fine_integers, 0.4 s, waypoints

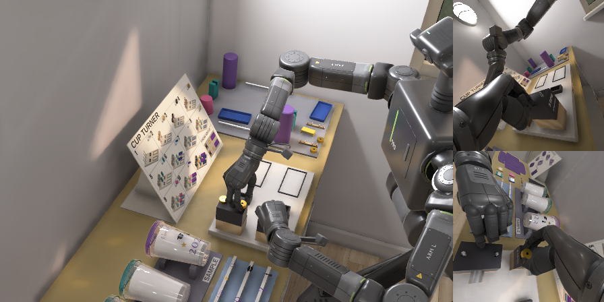R 498 24 929, -7 9 -99, 75 66 1, 17, tips 15 31 124, 23 62 125, 6 63 125, -10 43 55, -22 42 50. L 417 84 920, 1 -54 -84, -4 84 -54, 0, tips 21 -44 80, 18 -46 124, 6 -43 75, -10 -40 67, -22 -39 60. Base. Camera 669 1136 2029, -8 -77 -63, -100 6 6
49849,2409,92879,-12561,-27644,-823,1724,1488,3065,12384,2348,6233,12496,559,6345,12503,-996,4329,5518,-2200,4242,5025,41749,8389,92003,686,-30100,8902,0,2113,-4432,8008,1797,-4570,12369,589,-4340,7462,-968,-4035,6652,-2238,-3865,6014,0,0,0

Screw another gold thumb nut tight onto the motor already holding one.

49863,2398,92746,-12556,-27631,-787,2441,1472,2591,12393,2304,6755,12507,557,6833,12514,-1008,4353,5496,-2162,4241,5020,41685,8474,90750,681,-30148,8657,0,2112,-4442,7992,1963,-3481,11845,619,-4341,7540,-962,-4011,6708,-2279,-3863,6084,0,-3,-5
